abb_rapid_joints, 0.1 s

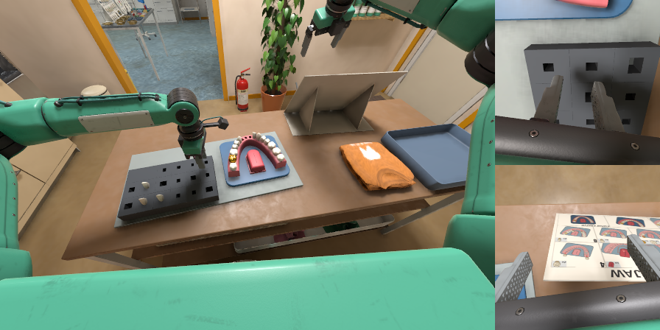R joints 116 31 -108 58 -82 77 11, 821 -308 341, 42 -4 -91, 23 -96 15, 110. L joints 95 39 -96 115 91 -85 -15, 508 128 107, 1 -1 -100, -100 2 -1, 33. Torso joints 521. Base. Camera 132 -5 545, 62 -4 -78, -6 -100 0
T_ROB_R: MoveAbsJ [116.3,30.8,-108.1,58.3,-82.0,76.6,11.0], vmax, fine, tool0;
T_ROB_R: g_MoveTo 110.0;
T_ROB_L: MoveAbsJ [94.7,38.6,-96.1,115.2,91.1,-84.9,-15.0], vmax, fine, tool0;
T_ROB_L: g_MoveTo 33.4;
Set_torso [520.7];
Set_base [0.0,0.0,0.0];

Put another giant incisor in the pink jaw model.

T_ROB_R: MoveAbsJ [116.2,30.9,-108.2,58.6,-82.1,76.4,11.2], vmax, fine, tool0;
T_ROB_L: MoveAbsJ [94.2,46.3,-96.8,122.6,89.7,-84.7,-11.3], vmax, fine, tool0;
Set_torso [523.2];
Set_base [-0.1,0.0,0.0];
